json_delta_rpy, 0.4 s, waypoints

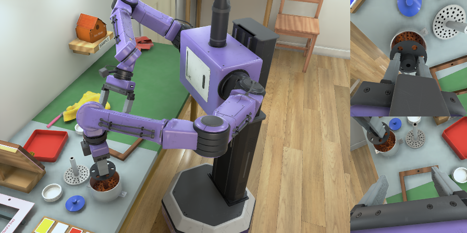R 473 25 189, 44 33 -83, 59 -80 0, 94. L 564 204 122, 0 0 -100, 2 -100 0, 37. Base. Camera 621 914 877, -31 -71 -63, -92 40 1

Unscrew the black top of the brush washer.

{"right": {"position": {"x": 0.2, "y": -0.2, "z": 0.2}}, "left": {"position": {"x": 0.1, "y": 0.1, "z": 0.0}, "rotation": {"roll": 0.0, "pitch": 0.0, "yaw": 22.4}, "grip": 0.00}}
